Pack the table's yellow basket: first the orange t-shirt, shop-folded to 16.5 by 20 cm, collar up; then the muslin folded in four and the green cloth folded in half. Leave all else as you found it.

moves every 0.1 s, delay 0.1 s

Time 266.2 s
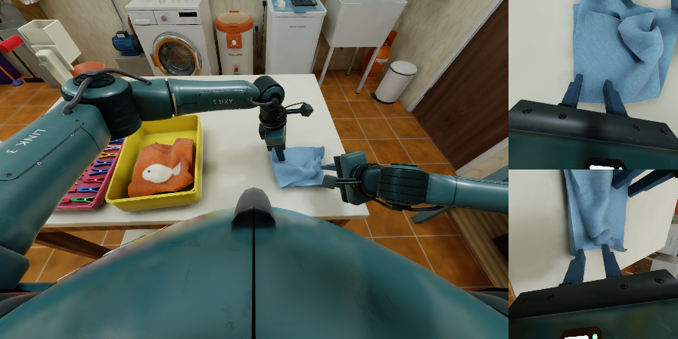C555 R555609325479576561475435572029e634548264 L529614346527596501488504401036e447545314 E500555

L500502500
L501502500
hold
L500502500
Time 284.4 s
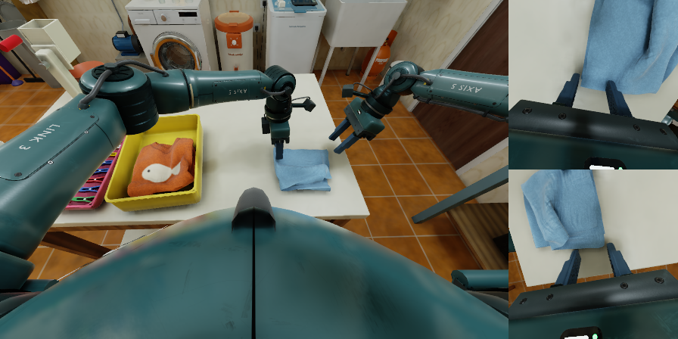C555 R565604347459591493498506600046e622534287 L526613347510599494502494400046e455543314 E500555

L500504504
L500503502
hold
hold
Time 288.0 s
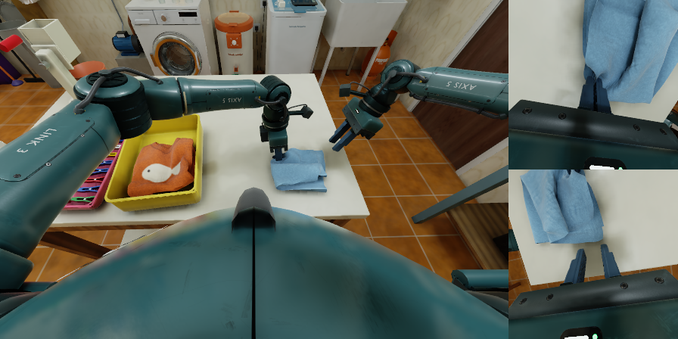C555 R565604347462592488498512599024e620534290 L526616343516598493502493400002e451545314 E500555

R490501494486499493500 L499499501500498484500
R489502492486498493500 L499499501500498484500
R487503491486497492500 L499500500501499485500
R485505489485496492500 L499500500501499485500
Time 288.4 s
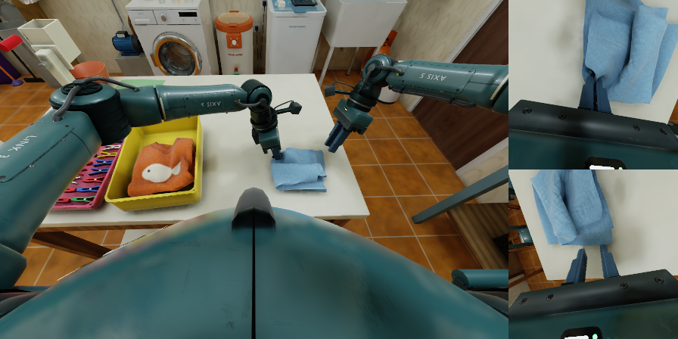C555 R561604345471591470498531595024e612534298 L526615343536593494503493400002e439549313 E500555

R483506487485496492500 L499500500501499486500
R485506487486496493500 L499501500500499487500
R488506489488496493500 L500501500500499489500
R492507491490497495500 L500502500500499492500
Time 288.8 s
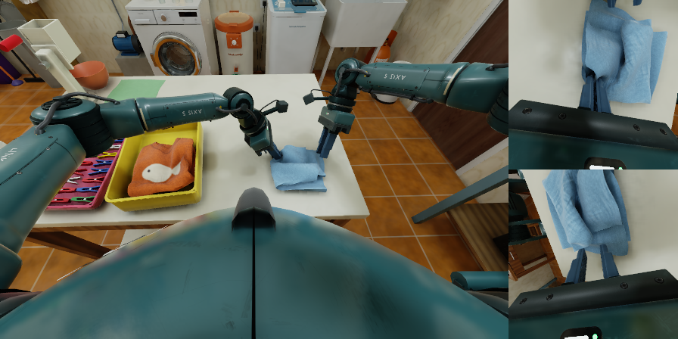C555 R555606340483585450498550587024e600536306 L526614343554584496502493400002e430554310 E500555

R494507492493498497500 L500503500500500496500
R496507494496499498500 L501503500500500498500
R497506495497499498500
R498505497497499498500 L500503500500500499500
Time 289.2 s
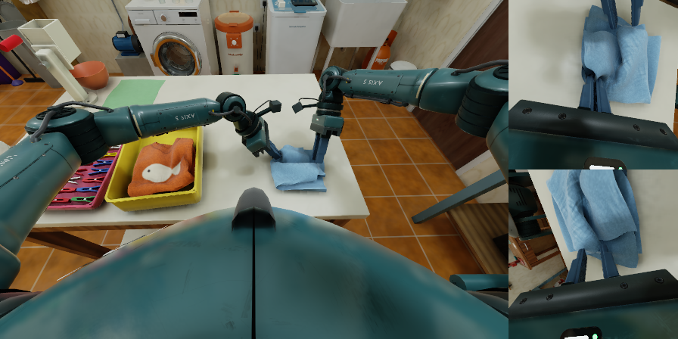C555 R552609336490580441498559581024e594539309 L525613343560580496502493400002e427557308 E500555

R499503499498499499500 L500503500500500499500
hold
R501501500
hold
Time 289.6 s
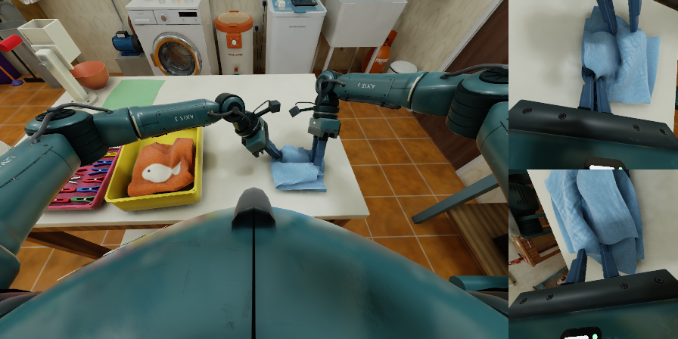C555 R552610336492579439498561579024e592541309 L526613343561579496502493400002e427557308 E500555

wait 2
R500501497e500495501
R500501493e504495499
R500501492
R500502492499500500500
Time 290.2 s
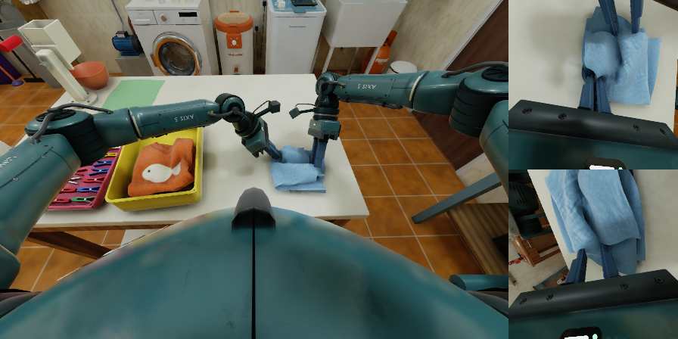C555 R552611334492579439498561579024e593540309 L526614343561579496502493400002e427557308 E500555

R500502495
hold
hold
hold
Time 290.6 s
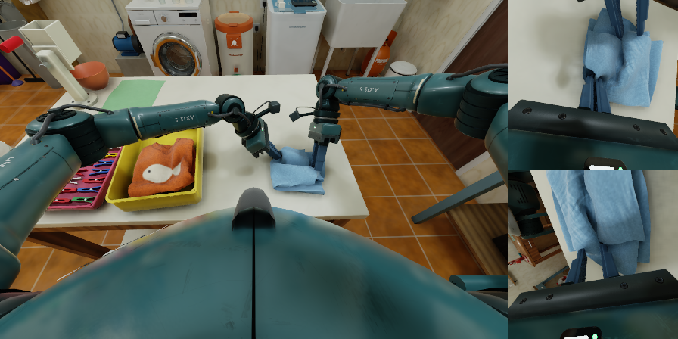C555 R552612332492578438498562578024e594540309 L526614343561579496502493400002e427558308 E500555

R500502500500500500490
R500502500500500500490
R500501500500500500490
R500500501500500500493
R500500501500500500488
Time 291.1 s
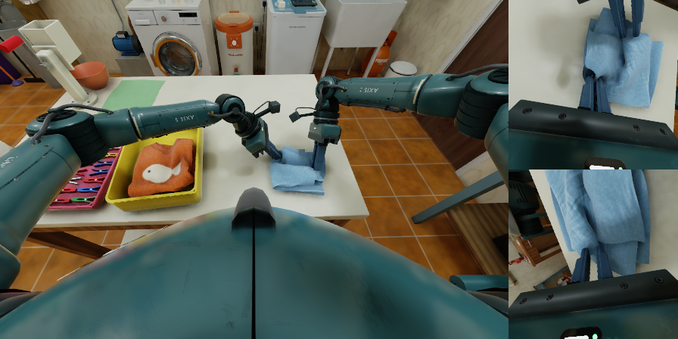C555 R552612332492578438498562579008e594540308 L526614343561579496502493400002e427558308 E500555

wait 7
L500500500
hold
hold
hold
R500499500500500500529 L500502500500500500529
